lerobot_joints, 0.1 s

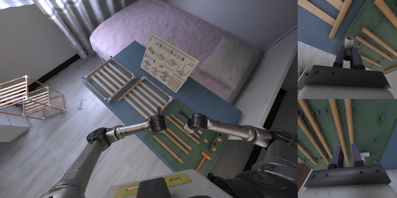R joints 10 63 -57 135 39 -82 25, 243 -277 88, 0 0 -100, 65 -76 1, 25. L joints 33 7 -80 111 36 -106 60, 269 -69 103, 0 0 -100, -50 -87 0, 20. Torso joints 441. Base. Camera 215 -10 784, 36 -6 -93, -17 -98 0
{"right_j1.pos": 10.1, "right_j2.pos": 63.1, "right_j3.pos": -57.2, "right_j4.pos": 134.7, "right_j5.pos": 38.7, "right_j6.pos": -81.8, "right_j7.pos": 24.9, "right_grip.pos": 27, "left_j1.pos": 33.3, "left_j2.pos": 7.3, "left_j3.pos": -80.3, "left_j4.pos": 110.9, "left_j5.pos": 35.6, "left_j6.pos": -106.4, "left_j7.pos": 60.2, "left_grip.pos": 21, "t1.pos": 441.0, "forward.pos": 0.0, "left.pos": 0.0, "turn_left.pos": 0.0}

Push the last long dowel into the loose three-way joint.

{"right_j1.pos": 6.1, "right_j2.pos": 63.2, "right_j3.pos": -58.7, "right_j4.pos": 134.7, "right_j5.pos": 33.9, "right_j6.pos": -79.5, "right_j7.pos": 28.1, "right_grip.pos": 27, "left_j1.pos": 33.4, "left_j2.pos": 7.3, "left_j3.pos": -80.3, "left_j4.pos": 110.8, "left_j5.pos": 35.6, "left_j6.pos": -106.4, "left_j7.pos": 60.2, "left_grip.pos": 0, "t1.pos": 440.9, "forward.pos": -0.1, "left.pos": -0.1, "turn_left.pos": 0.0}
